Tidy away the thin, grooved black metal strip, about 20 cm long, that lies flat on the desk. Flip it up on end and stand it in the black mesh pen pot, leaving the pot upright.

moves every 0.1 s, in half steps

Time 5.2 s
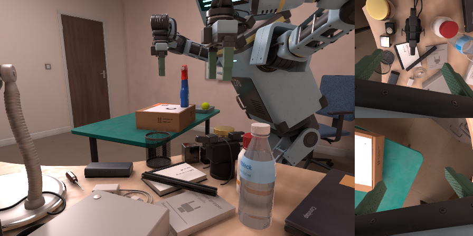C512 R481501490500600499513499401110e497458565 L525502388501600500512500401110e599457371

L500500500500500500490
L493502497499502498500
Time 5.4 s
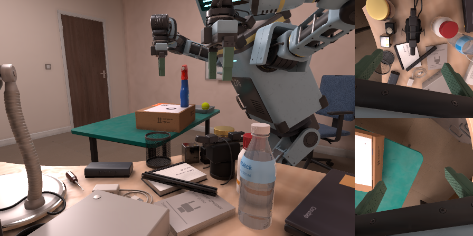C512 R481501490500600499513499401110e497458565 L525502388501600500512500401103e599457371

L482504495498506494480
L467510491499512488500e456442520
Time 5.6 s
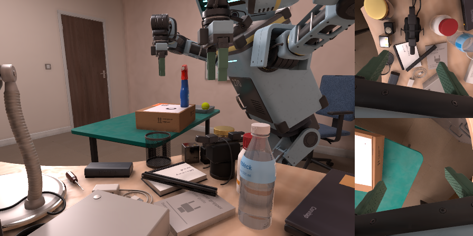C512 R481501490500600499513499401110e497458565 L523503388504600499509499400090e597454372

L449520489497518485500e430424532
L437530485496520483490e406436536
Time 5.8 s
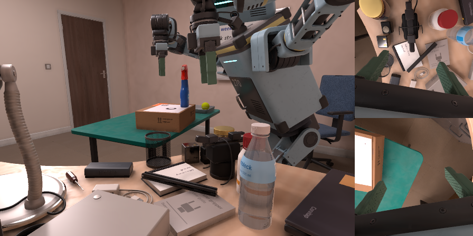C512 R481501490500600499513499401110e497458565 L518505386509600498504498400090e590446376

L429542485497522481500
L428554483497522481490
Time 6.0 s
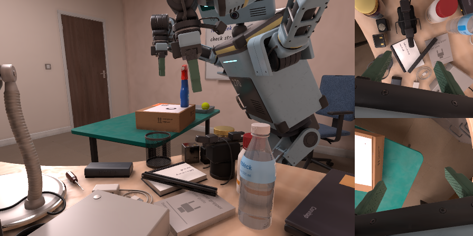C512 R481501490500600499513499401110e497458565 L511509385516599496496497400080e578441379

L429562485496520483500
L434564484496520483490
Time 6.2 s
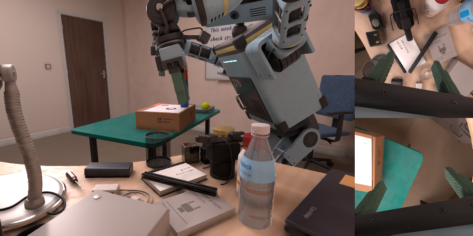C512 R481501490500600499513499401110e497458565 L501518382524597493486496401063e565442383

L438568484496520483500
L443572483496520483490
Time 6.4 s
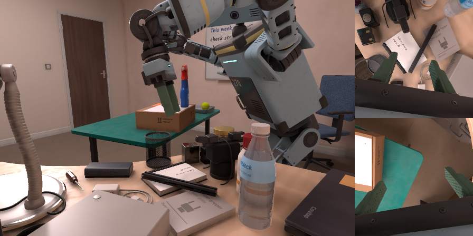C512 R481501490500600499513499401110e497458565 L495525381531595490478496403053e553445387

L450576483496522483500e415570524
L459582482495522482500e429584519
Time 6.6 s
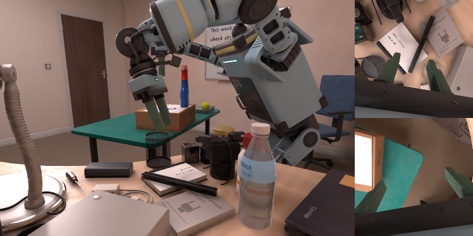C512 R481501490500600499513499401110e497458565 L490534379536592486469497405050e543452390

L473586482495522479500e438590520
L483580485497520481500e451578523
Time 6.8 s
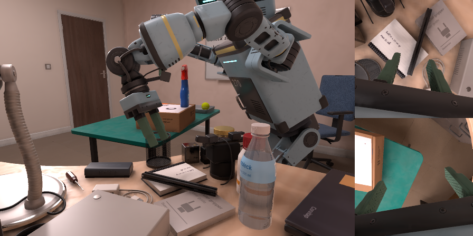C512 R481501490500600499513499401110e497458565 L487543377542589482462499408050e536462392

L496566486497516485500e465558519
L501542490496512491500
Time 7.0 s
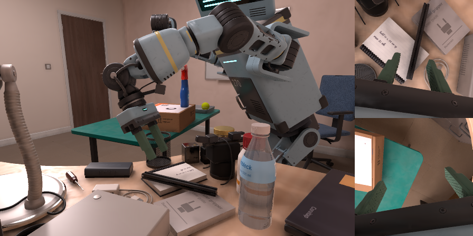C512 R481501490500600499513499401110e497458565 L487550376546586478457501410050e532469395

L502518496
hold
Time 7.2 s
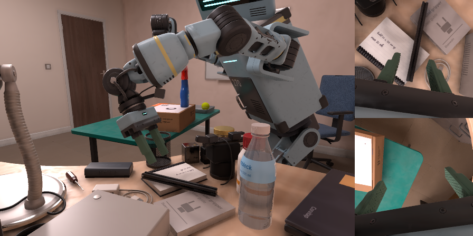C512 R481501490500600499513499401110e497458565 L487551376547585477455500411050e531471396

hold
hold
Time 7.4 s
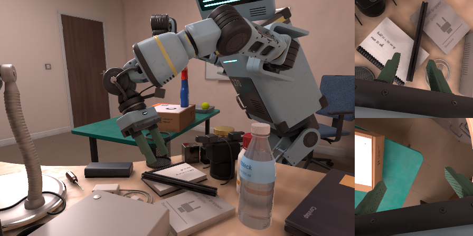C512 R481501490500600499513499401110e497458565 L487551376546586477455500411050e531471396

L511520491
L518542483
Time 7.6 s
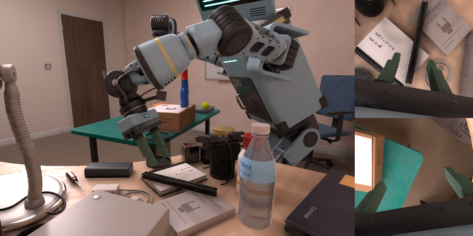C512 R481501490500600499513499401110e497458565 L488554374546586477455500411050e531471395

L521548481
L522544485500502500500
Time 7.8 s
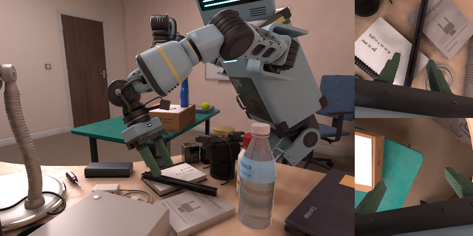C512 R481501490500600499513499401110e497458565 L490558373546586477455500411050e532474394

L518534491
L513522494
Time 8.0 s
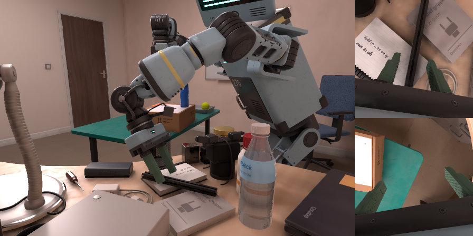C512 R481501490500600499513499401110e497458565 L492562372546586477455500411050e533475393

L505510497
L502504499
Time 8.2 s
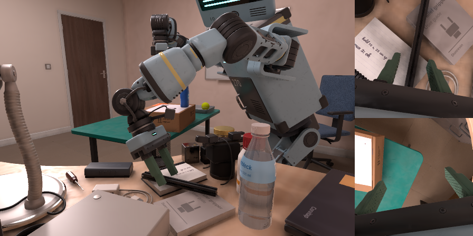C512 R481501490500600499513499401110e497458565 L493563371546586477455500411050e533476392

hold
L500500500500500500460
L500498500500500500460
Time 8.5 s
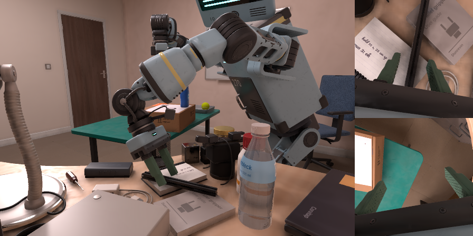C512 R481501490500600499513499401110e497458565 L493563371546586476455500411044e533476392

L500500500500500500460
L500500500500500500470
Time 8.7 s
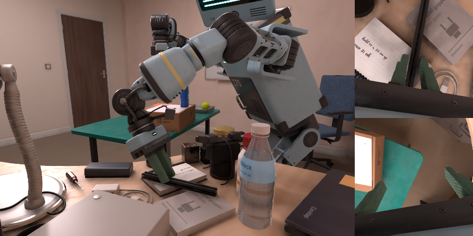C512 R481501490500600499513499401110e497458565 L493563371546586477455500411016e533476392

hold
hold
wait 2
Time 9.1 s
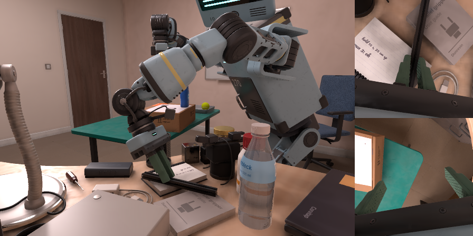C512 R481501490500600499513499401110e497458565 L493563371546586477455500411014e533476392

L500480500
L498458501501500502500
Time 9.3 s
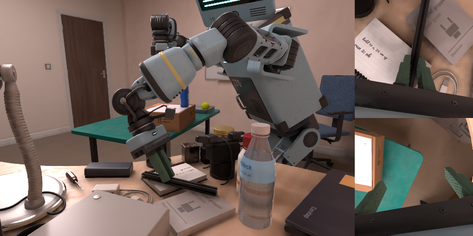C512 R481501490500600499513499401110e497458565 L493562371546586476454500411014e533475392

L495436503510504508500
L493422504519510514500
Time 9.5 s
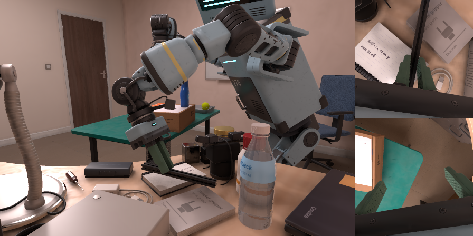C512 R481501490500600499513499401110e497458565 L492555372543587478453501412014e536470390

L491422508524512518500
L490430514526512521500
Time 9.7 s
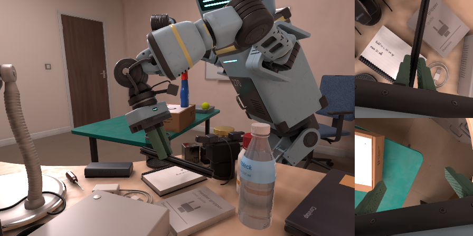C512 R481501490500600499513499401110e497458565 L491546373536592485449506414014e542465386

L489438519526514521500
L488440525526514521500
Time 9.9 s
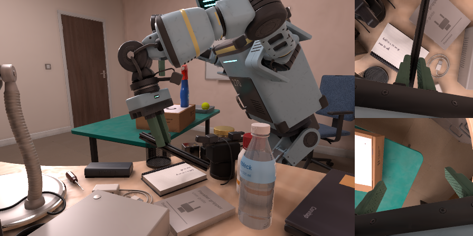C512 R481501490500600499513499401110e497458565 L490541374530595490445509417014e548462383

L488444529526514521500
L490446531526514521500
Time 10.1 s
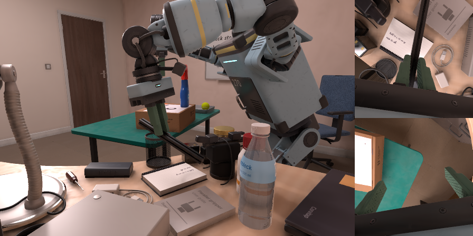C512 R481501490500600499513499401110e497458565 L489535377521598498440512421014e553460381

L489450534526514521500
L488452537526512521500
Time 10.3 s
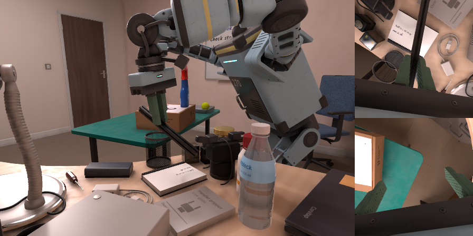C512 R481501490500600499513499401110e497458565 L487528382511599509434515427014e557460378

L490456538526512521500
L491458540526514521500
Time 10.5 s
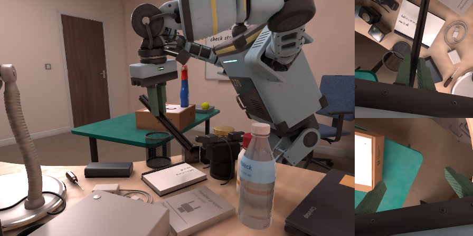C512 R481501490500600499513499401110e497458565 L486523386504598519429516431014e561460377

L493462541526514521500
L493466541528514520500
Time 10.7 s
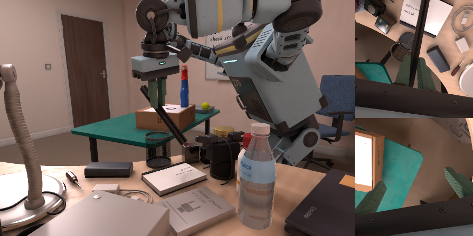C512 R481501490500600499513499401110e497458565 L486519389499597526425516436014e564461375

L493468541528514520500
L496472541526514521500
